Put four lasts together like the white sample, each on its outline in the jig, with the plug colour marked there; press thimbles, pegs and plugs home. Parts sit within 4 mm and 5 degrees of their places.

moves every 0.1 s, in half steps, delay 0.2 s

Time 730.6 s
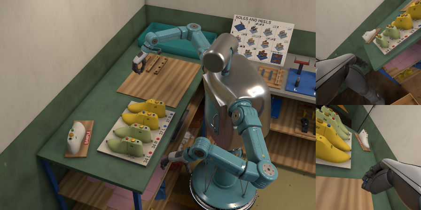C543 R464822674500600500415500448004t516538624i524556625m506558625e547780720 L513816482500600500596500472096t515512623i521394624m504394625e600793455

R535500392500484500500
R539500392500484500500
R541500392498484500500e446504478
R538500394498486500500
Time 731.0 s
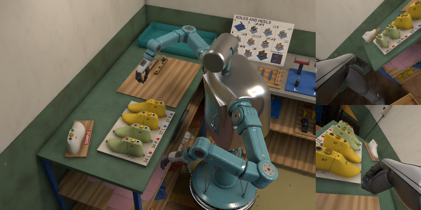C543 R469822654500600500421500438004t516538624i524556625m506558625e539782717 L513816482500600500596500472096t515512623i521394624m504394625e600793455

R536502400500486500500
R534510412500488500500
R522518444498492500500
R510522474
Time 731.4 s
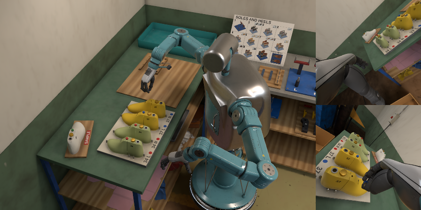C543 R477822631499600500428500430004t516538624i524556625m506558625e526783711 L513816482500600500596500472096t515512623i521394624m504394625e600793455

R502516492
R500508498500498500500
Rt500509497i498495498
hold
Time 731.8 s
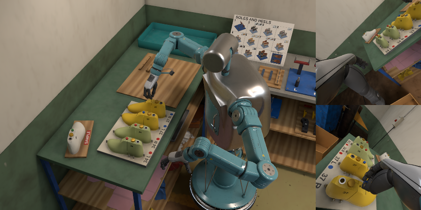C543 R481826621500600500432500427004t516538624i524556625m506558625e521785708 L513816482500600500596500472096t515512623i521394624m504394625e600793455

hold
hold
hold
hold
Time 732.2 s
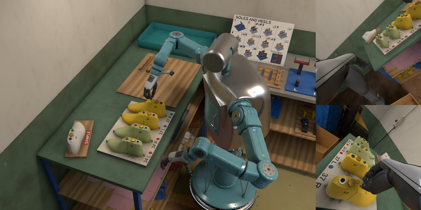C543 R481826621500600500432500426004t516537624i523556625m506558625e521785708 L513816482500600500596500472096t515512623i521394624m504394625e600793455

hold
R502506502
R504512504498500502500
R502514502
R500514502
R500512500
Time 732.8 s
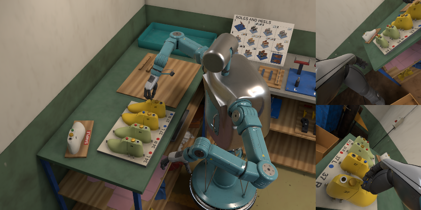C543 R482828621499600499432498426004t515537624i523556625m506558625e522786708 L513816482500600500596500472096t515512623i521394624m504394625e600793455

R500512500500502500500
R502510500498510500500
R502506500498520500500
R500504500500526500500
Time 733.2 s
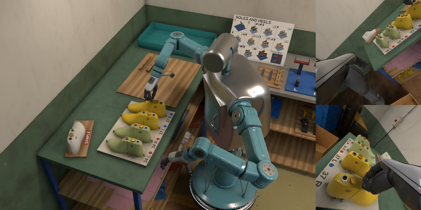C543 R482830621499600499431498427004t515537624i523556625m506558625e523787709 L513816482500600500596500472096t515512623i521394624m504394625e600793455

R500504498502526500500
R500502500500524500500
R500500500500522500500
R500500500500514500500
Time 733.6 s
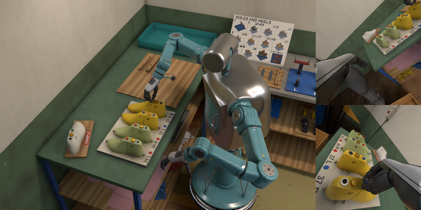C543 R482831621498600499420498441004t515537624i523556625m506558625e521788707 L513816482500600500596500472096t515512623i521394624m504394625e600793455

R500500500500506500500
hold
R500500500
Rt500507498i499497499m500495498
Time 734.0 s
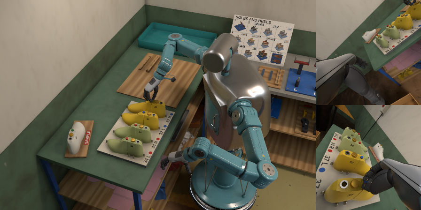C543 R482831621498600499415498448004t516537624i523556625m506558625e520788706 L513816482500600500596500472096t515512623i521394624m504394625e600793455

Rt500502499i500499499m500498499
Rt500499500i500501500m500501500
Rt500499500i500501500m500502500
Rt500499500i500502500m500502500
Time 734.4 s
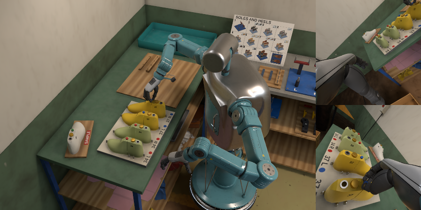C543 R482831621498600499415498448006t515536624i523556625m506558625e520788706 L513816482500600500596500472096t515512623i521394624m504394625e600793455

Rt500498500i500503500m500502500
Rt500494500i500506500m500505500
hold
Ri500504500m500502500
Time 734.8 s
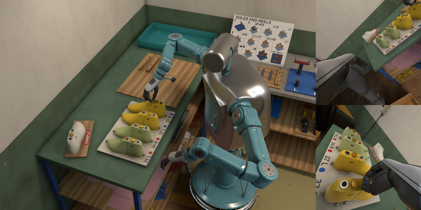C543 R482831621498600499415498448011t515534624i523559625m506561625e520788706 L513816482500600500596500472096t515512623i521394624m504394625e600793455

hold
R500498500500498500500
R500482500500490500500
R498468498500482500500
R492472494502478500500
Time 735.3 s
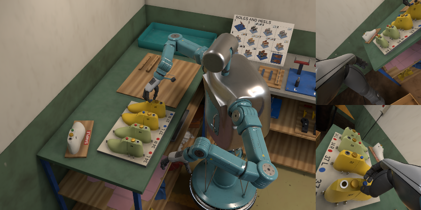C543 R482831621498600499415498448020t515530624i523564625m506564625e520788706 L513816482500600500596500472096t515512623i521394624m504394625e600793455

R486488490502478498500
R484496488502478498500
R484498488500480498500
R488500490500484500500
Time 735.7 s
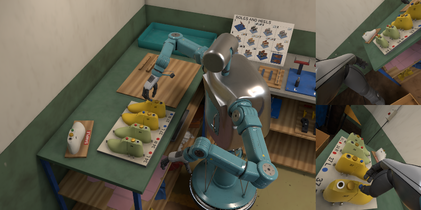C543 R481826620499600499422499437020t515530624i523564625m506564625e519786706 L513816482500600500596500472096t515512623i521394624m504394625e600793455

R492504494500490500500
R496510496
R498514500
R500516500
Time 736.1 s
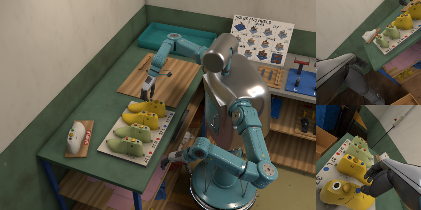C543 R478826618500600500431500427020t515530624i523564625m506564625e517787705 L513816482500600500596500472096t515512623i521394624m504394625e600793455

R500514500
R500512500
R500512502
R500518502
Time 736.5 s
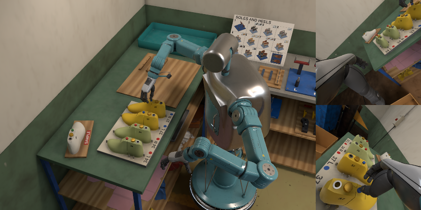C543 R477829618500600500432500427020t515530624i523564625m506564625e517788705 L513816482500600500596500472096t515512623i521394624m504394625e600793455

R500522502
R498526502
R498530502
hold
